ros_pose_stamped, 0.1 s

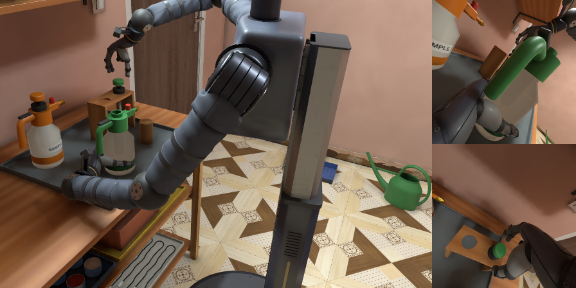R 582 -308 1073, 0 1 -100, 95 -31 0, 64, tips 15 8 125, 24 86 126, 7 87 125, -10 40 66, -21 39 60. L 470 -60 877, -62 -76 -21, -75 65 -15, 95, tips 15 3 125, 21 -112 119, 4 -102 127, -13 -103 123, -28 -105 101. Base. Camera -32 962 1558, 16 -86 -49, -97 -21 6
right_pose: {position: {x: 0.5819, y: -0.3079, z: 1.0734}, orientation: {x: -0.809, y: -0.587, z: -0.002, w: 0.004}}
right_gripper: {position: 0.0640}
right_thumb: {thumb_x: 0.0150, thumb_y: 0.0075, thumb_z: 0.1246}
right_index: {index_x: 0.0242, index_y: 0.0865, index_z: 0.1257}
right_middle: {middle_x: 0.0066, middle_y: 0.0866, middle_z: 0.1254}
right_ring: {ring_x: -0.0097, ring_y: 0.0402, ring_z: 0.0658}
right_little: {little_x: -0.0211, little_y: 0.0389, little_z: 0.0598}
left_pose: {position: {x: 0.4704, y: -0.0601, z: 0.8771}, orientation: {x: 0.280, y: -0.724, z: 0.312, w: 0.547}}
left_gripper: {position: 0.0951}
left_thumb: {thumb_x: 0.0150, thumb_y: 0.0029, thumb_z: 0.1253}
left_index: {index_x: 0.0206, index_y: -0.1121, index_z: 0.1190}
left_middle: {middle_x: 0.0039, middle_y: -0.1023, middle_z: 0.1266}
left_ring: {ring_x: -0.0125, ring_y: -0.1026, ring_z: 0.1229}
left_little: {little_x: -0.0281, little_y: -0.1049, little_z: 0.1012}
base: {forward: 0.0000, left: 0.0000, turn_left: 0.000}

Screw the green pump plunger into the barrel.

right_pose: {position: {x: 0.5945, y: -0.3262, z: 1.0651}, orientation: {x: -0.810, y: -0.587, z: -0.003, w: 0.002}}
right_thumb: {thumb_x: 0.0150, thumb_y: 0.0076, thumb_z: 0.1247}
right_index: {index_x: 0.0242, index_y: 0.0867, index_z: 0.1258}
right_middle: {middle_x: 0.0066, middle_y: 0.0868, middle_z: 0.1254}
right_ring: {ring_x: -0.0099, ring_y: 0.0402, ring_z: 0.0654}
right_little: {little_x: -0.0208, little_y: 0.0388, little_z: 0.0597}
left_pose: {position: {x: 0.4705, y: -0.0599, z: 0.8765}, orientation: {x: 0.280, y: -0.726, z: 0.311, w: 0.546}}
left_gripper: {position: 0.0797}
left_thumb: {thumb_x: 0.0137, thumb_y: -0.0300, thumb_z: 0.1263}
left_index: {index_x: 0.0213, index_y: -0.1043, index_z: 0.1221}
left_middle: {middle_x: 0.0045, middle_y: -0.0770, middle_z: 0.1250}
left_ring: {ring_x: -0.0113, ring_y: -0.0965, ring_z: 0.1241}
left_little: {little_x: -0.0280, little_y: -0.1050, little_z: 0.1012}
base: {forward: -0.0001, left: 0.0000, turn_left: 0.000}
